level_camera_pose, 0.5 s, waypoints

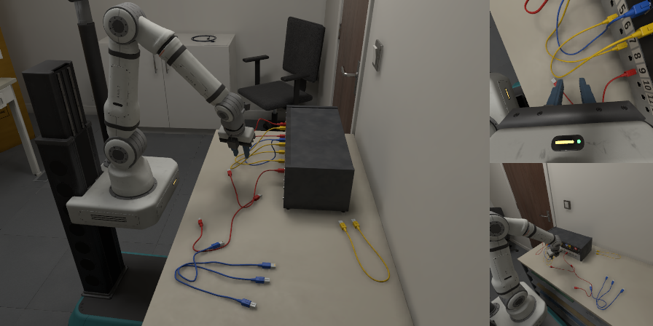R -20 651 1166, 14 92 37, 93 0 -37, 30. Base. Camera 745, -1 51 86, 100 1 0
R495663542514592537593500463030 B500500500

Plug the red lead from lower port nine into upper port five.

R485671543495588546599500512030
